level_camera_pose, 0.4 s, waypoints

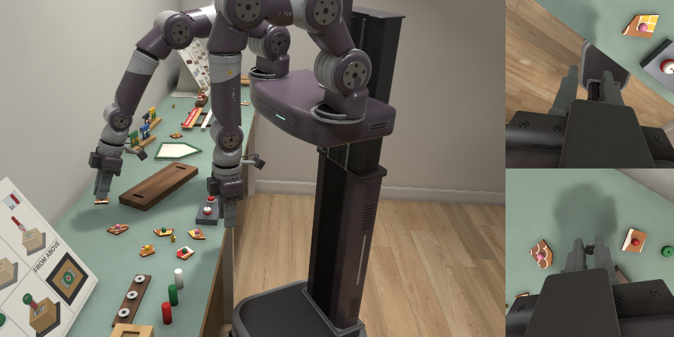R -418 608 1016, -29 94 -19, -53 1 85, 15. L -57 590 873, -1 100 0, -36 0 93, 32. Base. Camera 678, 0 46 89, 100 -1 0
R396652504471594481447501585015 L486647468499600500464500593032 B500500500

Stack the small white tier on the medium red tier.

R432640508475594478435500576000
